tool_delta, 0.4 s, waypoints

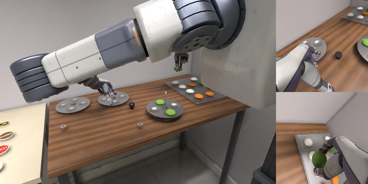R 247 311 1036, 0 100 1, 43 -1 90, 46, tips 15 16 124, 24 77 125, 7 78 126, -10 41 61, -22 40 55. L -140 381 773, 45 89 -2, -4 0 -100, 72, tips 15 12 123, 15 -106 124, 6 -43 74, -10 -41 66, -21 -39 59. Base. Camera 484, -1 42 91, 100 3 0

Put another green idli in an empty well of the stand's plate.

R515354487501500508486t501504499i500498500m500499500r500500500l500500500 L500500500500500500501t500500501i500500500m500500501l500500500 B500500500
